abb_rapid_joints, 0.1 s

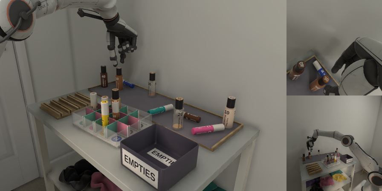R joints -20 42 48 -20 61 -10, 823 288 949, 1 0 -100, 97 26 1, 21, tips 21 37 176, 21 96 178, 9 62 105, -14 57 94, -30 56 85. Torso joints 348. Base. Camera 115 -455 1200, 71 60 -38, 65 -76 1
MoveAbsJ [-19.8,42.1,48.3,-19.9,61.1,-10.5], vmax, fine, tool0;
g_MoveTo 20.5;
Set_thumb [21.3,36.9,176.3];
Set_index [21.2,95.9,178.0];
Set_middle [9.3,61.5,105.0];
Set_ring [-14.0,57.3,93.7];
Set_little [-30.3,55.5,84.7];
Set_torso [347.9];
Set_base [0.0,0.0,0.0];

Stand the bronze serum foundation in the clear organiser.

MoveAbsJ [-20.1,42.0,49.5,-20.4,59.2,-9.3], vmax, fine, tool0;
g_MoveTo 20.6;
Set_thumb [21.4,36.8,176.3];
Set_index [20.9,95.7,178.0];
Set_middle [9.2,61.7,105.2];
Set_ring [-13.9,57.3,94.0];
Set_little [-30.0,55.6,84.8];
